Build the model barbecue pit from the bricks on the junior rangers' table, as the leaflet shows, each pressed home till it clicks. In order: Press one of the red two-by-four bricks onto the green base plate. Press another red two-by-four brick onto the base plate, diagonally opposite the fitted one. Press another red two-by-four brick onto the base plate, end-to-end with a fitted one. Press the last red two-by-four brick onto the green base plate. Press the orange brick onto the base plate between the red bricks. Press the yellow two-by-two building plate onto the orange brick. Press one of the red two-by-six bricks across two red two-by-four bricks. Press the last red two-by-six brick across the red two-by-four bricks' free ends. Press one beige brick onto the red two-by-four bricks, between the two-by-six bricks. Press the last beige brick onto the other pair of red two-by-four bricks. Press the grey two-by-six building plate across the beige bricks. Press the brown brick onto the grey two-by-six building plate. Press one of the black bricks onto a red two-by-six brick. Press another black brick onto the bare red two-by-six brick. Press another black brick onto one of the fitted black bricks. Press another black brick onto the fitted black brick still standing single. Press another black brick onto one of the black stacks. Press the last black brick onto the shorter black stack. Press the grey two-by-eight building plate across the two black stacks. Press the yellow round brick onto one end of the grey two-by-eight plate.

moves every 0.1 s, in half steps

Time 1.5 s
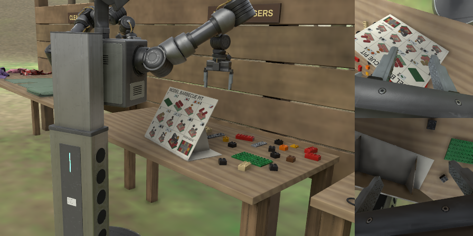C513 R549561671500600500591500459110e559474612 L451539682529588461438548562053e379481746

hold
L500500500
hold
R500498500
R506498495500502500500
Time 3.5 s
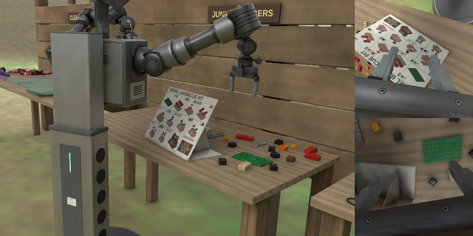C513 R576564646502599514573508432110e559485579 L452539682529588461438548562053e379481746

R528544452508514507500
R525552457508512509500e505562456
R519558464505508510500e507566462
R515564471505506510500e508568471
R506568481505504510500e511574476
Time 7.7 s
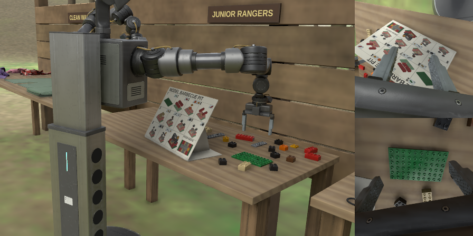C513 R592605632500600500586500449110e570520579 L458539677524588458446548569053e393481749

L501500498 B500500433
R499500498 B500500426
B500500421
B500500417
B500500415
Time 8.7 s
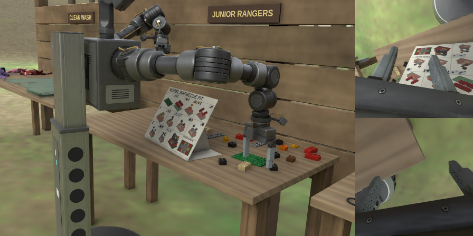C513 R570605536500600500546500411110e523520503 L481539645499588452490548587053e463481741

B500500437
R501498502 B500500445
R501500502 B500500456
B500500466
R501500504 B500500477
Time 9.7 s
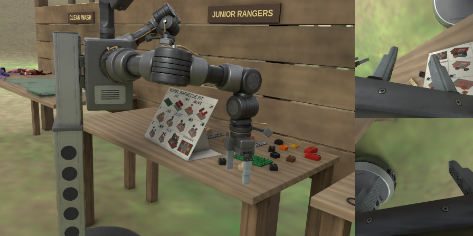C513 R550605507500600500527500404110e497520483 L484539632489588453508548587053e486481729

hold
L503474503501486498500
L507448512499470498500
L516424540497452495500
L522422569495442494500
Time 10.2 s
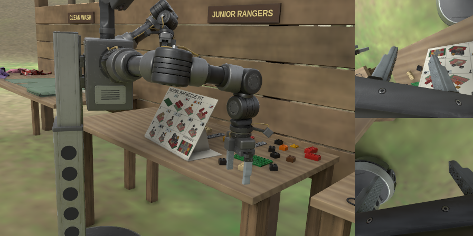C513 R550605507500600500527500404110e497520483 L485531634498587451494548587053e481476732

L531436596496436493500
L536456612495434494500
L540478622495434494500
L541488624493432494500e414510583
L539496626493432494500e416514576
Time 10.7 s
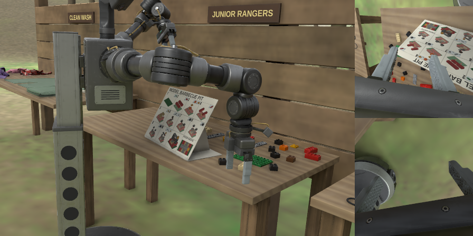C513 R550605507500600500527500404110e497520483 L493521660528585455453553571053e461474752

L538498628493432494500e420518567
L538498629493434496500e427522558
L538500629491434495500e424516549
L538498628491434495500e422508540
L536500629491432495500e418500531
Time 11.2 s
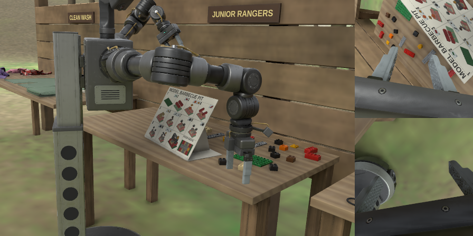C513 R550605507500600500527500404110e497520483 L502521690552580471427560533053e442478766

L533498630488432497500e423496522
L533498630488432497500e430496517
L535498633488434497500e445496511
L535500631488434497500e455494506
L533498632487434496500e467498505
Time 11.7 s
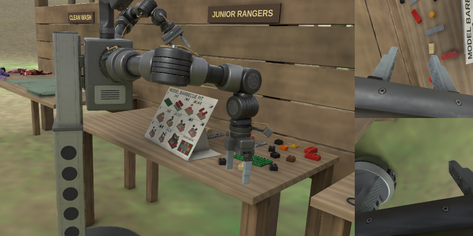C513 R550605507500600500527500404110e497520483 L509521721564577495423562485053e426478770

L531498632487432496500e475494501
L531498632484434497500e488496499
L531500632484432497500e495490494
L531500632484434497500e505488491
L529500631484434497500e515490492
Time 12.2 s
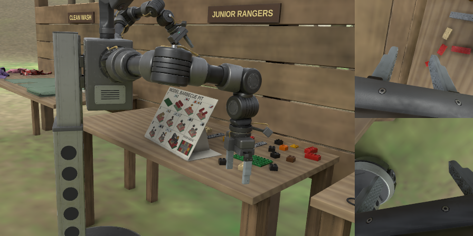C513 R550605507500600500527500404110e497520483 L516521752561577519445558440053e423477770

L527506629482434499500e525496493
L526518626482434499500e537502496
L526540620482436499500e544510498
L523562609482436499500
L517588584479436500500
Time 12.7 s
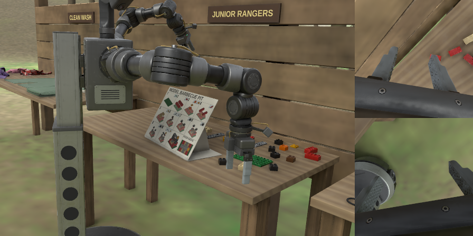C513 R550605507500600500527500404110e497520483 L521527780548581535486546412053e431479770

L511606563477434500500
L504620537477436500500
L499626518477436500500
L496628505475438501500e556542500
L494628500475438501500e555542497
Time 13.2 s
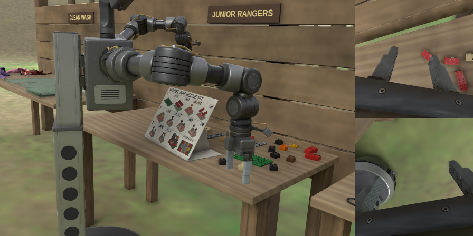C513 R550605507500600500527500404110e497520483 L522555789528588538534528410053e444488771

L495628496475438501500
L493630494473438500500
L495628494473438500500
L495628496471440500500
L495628494470440502500
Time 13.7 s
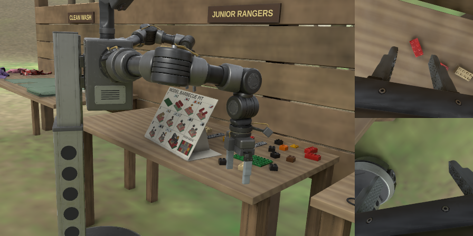C513 R550605507500600500527500404110e497520483 L521585788510596527574511434053e456502771

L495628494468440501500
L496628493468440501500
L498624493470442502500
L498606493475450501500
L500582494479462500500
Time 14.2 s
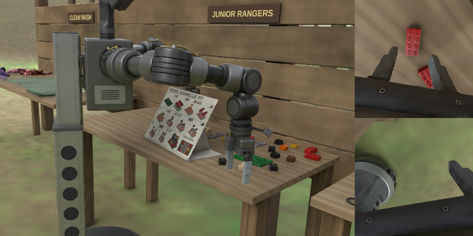C513 R550605507500600500527500404110e497520483 L520614787500600506596501473053e465522769

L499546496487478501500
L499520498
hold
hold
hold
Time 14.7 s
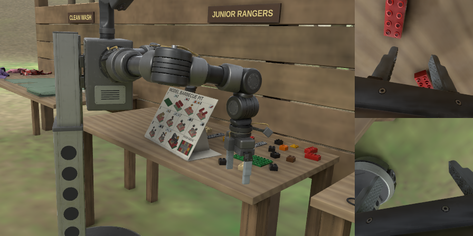C513 R550605507500600500527500404110e497520483 L520620786500600500599500483053e466527768

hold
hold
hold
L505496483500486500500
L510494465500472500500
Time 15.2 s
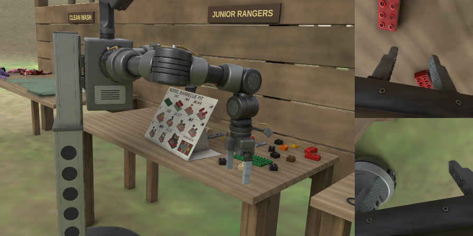C513 R550605507500600500527500404110e497520483 L520620786500600500599500485053e466527769

L514494450500462500500
L515494448500460500500
L515494448500458500500
L515494448500458500500
L515496448500458500500
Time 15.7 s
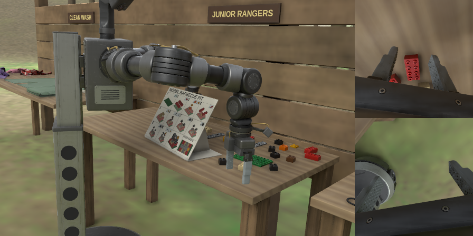C513 R550605507500600500527500404110e497520483 L524619774500600500598500517053e467528768

L515496448500460500500e515498492
L514504452500462500500e516492488
Re500500500 L511510462500466500500e514498487
L505512476500478500500e510504495
L503504490498490499500
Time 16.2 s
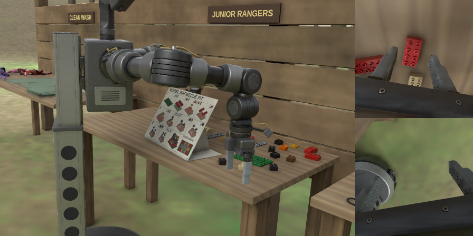C513 R550604507500600500527500404110e497520483 L527619764500600501590500544053e471527765

hold
hold
hold
hold
L498530499
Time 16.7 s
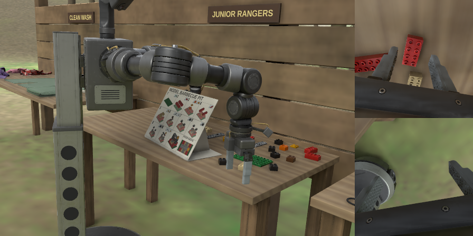C513 R550605507500600500527500404110e497520484 L527620764500600500589500545053e471528765

L498556501500500500492
L498562501
L499542502
L500526500
L500516500
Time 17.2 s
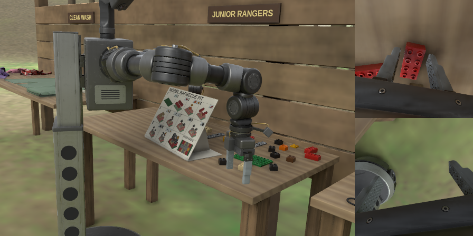C513 R550605507500600500527500404110e497520483 L527630764500600500589500545045e472534764

hold
hold
hold
L500500500500500500460
L500498500500500500460
L500500500500500500460
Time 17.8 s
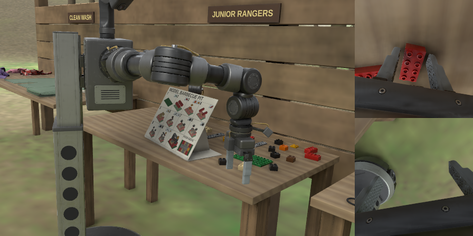C513 R550605507500600500527500404110e497520484 L527631764500600500589500545045e472535764

hold
L500500500500500500469
hold
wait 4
L498474499
L498446499
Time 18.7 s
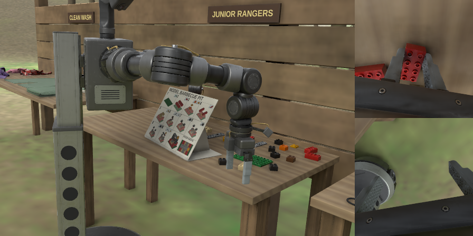C513 R550605507500600500527500404110e497520483 L527629764500600500589500545031e472534764

L500426500
L500430500
L500452500
hold
hold
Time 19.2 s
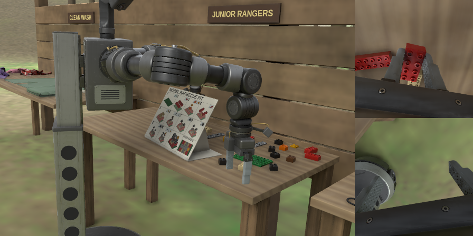C513 R550605507500600500527500404110e497520484 L527617764500600500589500545031e470527766

hold
hold
B500500497
B500500488
B500500476
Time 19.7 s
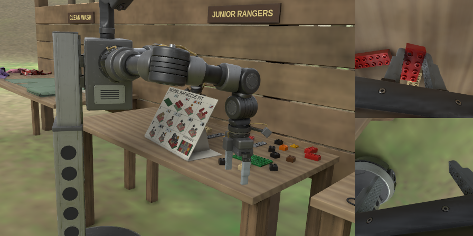C513 R548604504500600500525500403110e495520483 L529618762500600500590500543031e471527765

R499500498 B500500462
L501498496 B500500450
R497500495 B500500440
L501498496 B500500432
L502500499 B500500425
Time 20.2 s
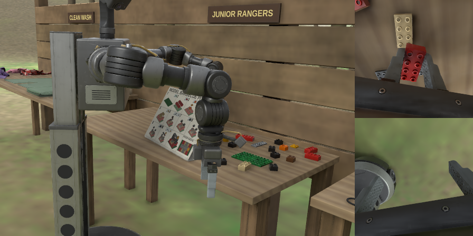C513 R521604480500600500505500400110e468520470 L555618736500600500597500525031e496527752

R498500499 B500500421
L501500498 B500500418
B500500419
B500500420
B500500424
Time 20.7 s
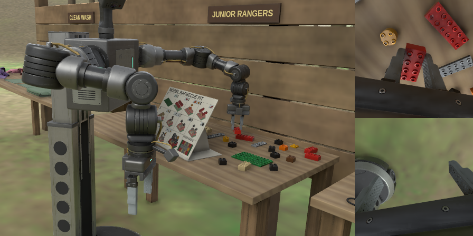C513 R476605455500600500477500403110e423520461 L581618691500600500600500496031e530527723

B500500432
B500500439
L499500502 B500500449
R501500502 L499500504 B500500461
B500500474
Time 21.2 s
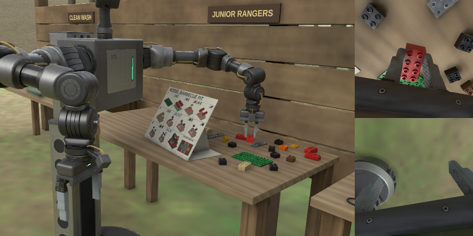C513 R444605446500600500459500409110e390520462 L591618659500600500597500478031e548527698

R503498503 L501500504 B500500487
R506498502 L501500504
hold
hold
hold
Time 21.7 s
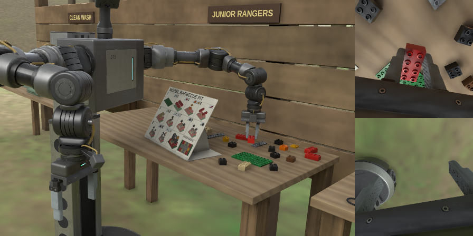C513 R442605446500600500458500409110e387520463 L592618657500600500597500476031e550527695

hold
L495500480500474500500e504494487
L493502460500448500500e508498473
L489504443500428500500e508496459
L489504438500422500500e508500457
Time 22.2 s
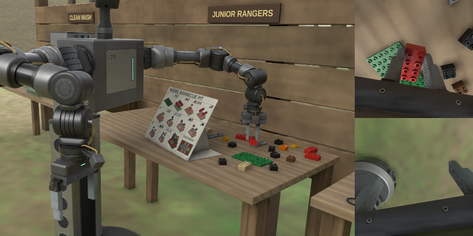C513 R442604446500600500458500409110e387520463 L590618649500600500600500509031e550527691

L488504434500418500500e508506452
L489506438500418500500e506502452
L491510445500424500500e503506455
L492516456500434500500
L493520473500458500500
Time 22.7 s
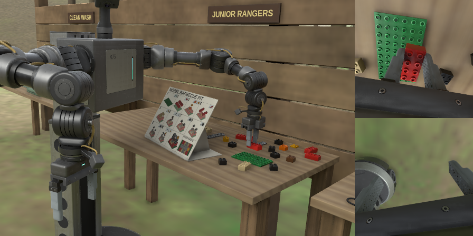C513 R442605446500600500458500409110e387520463 L588621636500600500576500564031e552528680

L499516489498482499500
hold
L499506502
L499502502500500500500
hold
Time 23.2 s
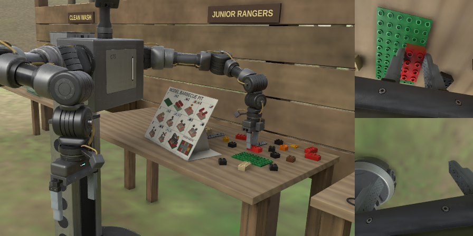C513 R442605446500600500458500409110e387520463 L588623636500600499574500567031e552530679

hold
L488502519500498500500
L479508538500496500500
L481520536
L491530518
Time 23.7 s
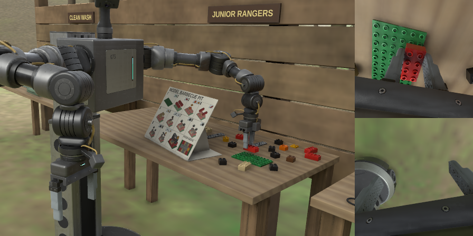C513 R442604446500600500458500409110e387520463 L585625641500600499573500569031e551531685

L499528502
L501520498502500501500
L501510498
L499510502
L499512502
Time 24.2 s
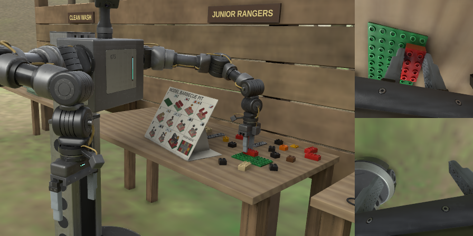C513 R442605446500600500458500409110e387520463 L585629641500600500573500569031e551534684

L499516502
L499520502
L499526502
L499526502
hold
